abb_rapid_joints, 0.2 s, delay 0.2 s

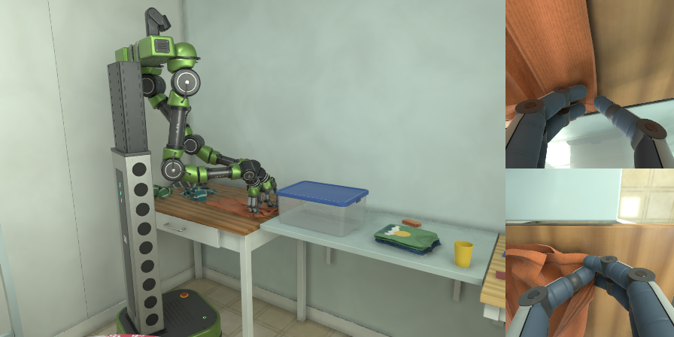R joints 17 -18 108 29 -61 131, 398 -271 824, 0 0 -100, -91 -40 0, 0, tips 0 -3 141, 12 2 143, -12 7 145. L joints -44 29 46 -41 -37 -101, 566 -206 810, 14 -27 -95, 99 7 12, 8, tips 0 13 146, 12 -12 146, -12 -11 146. Torso joints 713. Base. Camera -574 -1734 1400, 54 82 -20, 83 -55 -2
T_ROB_R: MoveAbsJ [17.3,-17.8,107.8,29.0,-61.0,131.2], vmax, fine, tool0;
T_ROB_R: g_MoveTo 0.0;
T_ROB_R: Set_thumb [0.0,-2.8,140.9];
T_ROB_R: Set_index [11.5,1.6,143.1];
T_ROB_R: Set_middle [-11.5,6.9,145.1];
T_ROB_L: MoveAbsJ [-43.9,28.7,45.6,-41.4,-36.7,-101.5], vmax, fine, tool0;
T_ROB_L: g_MoveTo 8.1;
T_ROB_L: Set_thumb [0.0,13.5,145.8];
T_ROB_L: Set_index [11.5,-11.9,146.5];
T_ROB_L: Set_middle [-11.5,-11.5,146.3];
Set_torso [712.7];
Set_base [0.0,0.0,0.0];

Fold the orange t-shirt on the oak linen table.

T_ROB_R: MoveAbsJ [18.2,-18.5,107.8,29.7,-61.0,129.8], vmax, fine, tool0;
T_ROB_R: Set_thumb [0.0,11.7,132.5];
T_ROB_R: Set_index [11.5,-9.4,137.1];
T_ROB_R: Set_middle [-11.5,-9.0,137.4];
T_ROB_L: MoveAbsJ [-43.9,29.7,42.2,-43.7,-35.0,-98.6], vmax, fine, tool0;
T_ROB_L: g_MoveTo 8.4;
T_ROB_L: Set_thumb [0.0,13.2,145.3];
T_ROB_L: Set_index [11.5,-12.4,146.4];
T_ROB_L: Set_middle [-11.5,-11.4,146.6];
Set_base [0.2,0.1,0.0];
